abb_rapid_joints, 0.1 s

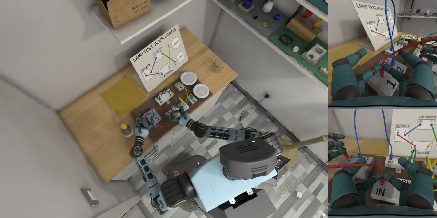R joints 9 22 -56 111 -39 -38 150, 484 36 115, 87 44 -22, 45 -89 2, 66, tips 19 -41 131, 19 41 131, -19 9 127, -19 -9 127. L joints -14 13 10 111 84 -44 22, 510 206 129, 80 -59 -15, -59 -81 2, 66, tips 19 41 131, 19 -41 131, -19 -9 127, -19 9 127. Torso joints 824. Base. Camera 130 257 1260, 32 -15 -94, -42 -91 0
T_ROB_R: MoveAbsJ [9.1,22.2,-56.3,110.8,-39.2,-37.9,150.0], vmax, fine, tool0;
T_ROB_R: g_MoveTo 66.4;
T_ROB_R: Set_thumb [18.6,-41.3,131.0];
T_ROB_R: Set_index [18.6,41.3,131.0];
T_ROB_R: Set_middle [-18.6,9.1,126.7];
T_ROB_R: Set_ring [-18.6,-8.5,126.8];
T_ROB_L: MoveAbsJ [-14.4,12.8,10.1,110.6,83.8,-44.3,21.8], vmax, fine, tool0;
T_ROB_L: g_MoveTo 66.1;
T_ROB_L: Set_thumb [18.6,41.1,130.7];
T_ROB_L: Set_index [18.6,-41.2,131.0];
T_ROB_L: Set_middle [-18.6,-8.7,126.5];
T_ROB_L: Set_ring [-18.6,8.7,126.7];
Set_torso [823.9];
Set_base [0.0,0.0,0.0];

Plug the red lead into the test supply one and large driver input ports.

T_ROB_R: MoveAbsJ [9.7,22.1,-56.9,109.8,-39.9,-37.7,151.2], vmax, fine, tool0;
T_ROB_R: Set_thumb [18.6,-41.0,130.7];
T_ROB_R: Set_index [18.6,41.9,131.4];
T_ROB_R: Set_middle [-18.6,-4.6,119.4];
T_ROB_R: Set_ring [-18.6,4.9,119.5];
T_ROB_L: MoveAbsJ [-14.1,12.5,9.8,109.8,83.9,-44.1,21.0], vmax, fine, tool0;
T_ROB_L: g_MoveTo 66.3;
T_ROB_L: Set_thumb [18.6,40.6,130.4];
T_ROB_L: Set_index [18.6,-41.0,130.7];
T_ROB_L: Set_middle [-18.6,4.0,119.2];
T_ROB_L: Set_ring [-18.6,-5.2,119.6];
Set_base [-0.1,0.0,0.0];
